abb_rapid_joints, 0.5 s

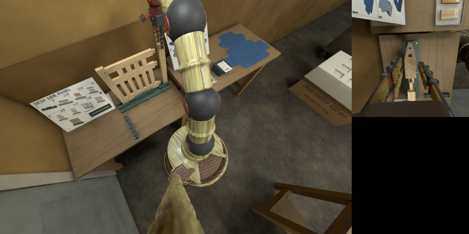R joints 21 23 20 60 0 77 75, 670 -246 430, 0 0 -100, -99 11 0, 38. Torso joints 189. Base. Camera 24 152 956, 30 -25 -92, -63 -77 0
MoveAbsJ [21.1,22.8,19.8,60.3,0.0,77.1,75.2], vmax, fine, tool0;
g_MoveTo 37.5;
Set_torso [188.6];
Set_base [0.0,0.0,0.0];

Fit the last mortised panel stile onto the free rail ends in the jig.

MoveAbsJ [21.1,23.2,24.2,64.3,0.1,68.2,74.9], vmax, fine, tool0;
Set_base [0.0,0.1,0.0];
